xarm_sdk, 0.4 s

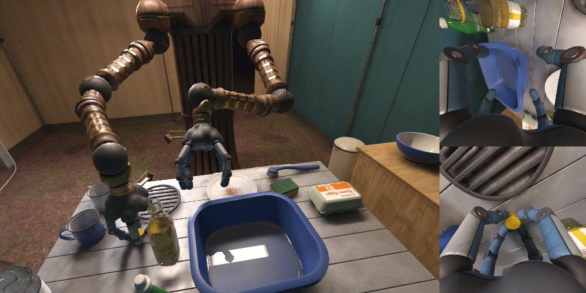R 839 -311 19, 1 0 -100, 96 27 1, 34, tips 0 -26 179, 27 0 180, 0 27 180, -26 0 180. L 822 -81 172, 67 -6 -74, -58 -66 -47, 135, tips 0 77 179, 77 0 179, 0 -77 179, -77 0 179. Camera 1319 -87 583, -86 9 -50, 14 99 -5
right.set_servo_cartesian([839.5, -311.4, 19.0, 179.7, -0.1, 105.4])
right.set_gripper_position(146)
right.move_thumb(0.0, -26.3, 179.5)
right.move_index(26.9, 0.2, 179.6)
right.move_middle(0.0, 26.9, 179.8)
right.move_ring(-25.7, 0.0, 179.7)
left.set_servo_cartesian([821.9, -80.8, 171.6, -147.5, -28.2, -58.4])
left.set_gripper_position(585)
left.move_thumb(0.0, 77.2, 179.2)
left.move_index(77.1, 0.0, 179.0)
left.move_middle(0.0, -77.0, 178.7)
left.move_ring(-77.0, 0.0, 178.7)

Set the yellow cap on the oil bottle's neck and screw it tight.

right.set_servo_cartesian([839.3, -311.4, 25.7, 179.6, -0.1, 105.4])
right.set_gripper_position(70)
right.move_thumb(0.0, -14.5, 172.8)
right.move_index(9.0, 0.1, 169.9)
right.move_middle(0.1, 9.5, 170.5)
right.move_ring(-9.1, -0.1, 170.5)
left.set_servo_cartesian([822.0, -80.7, 171.4, -147.5, -28.2, -58.4])
left.set_gripper_position(587)
left.move_thumb(0.0, 77.4, 179.2)
left.move_index(77.8, 0.0, 179.0)
left.move_middle(0.0, -77.7, 179.0)
left.move_ring(-77.7, 0.0, 179.0)
